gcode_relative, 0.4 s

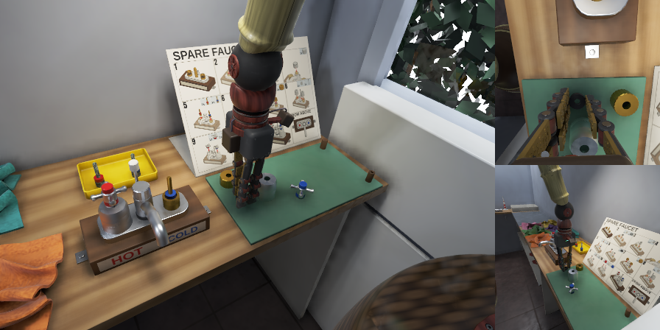R 502 143 910, 0 0 -100, 94 35 0, 25. Camera 57 256 1350, 76 -20 -62, -19 -98 9

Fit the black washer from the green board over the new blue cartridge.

G91 G1 X-7.8 Y39.3 Z71.4 A0.0 B-0.3 C-0.1 S21.3
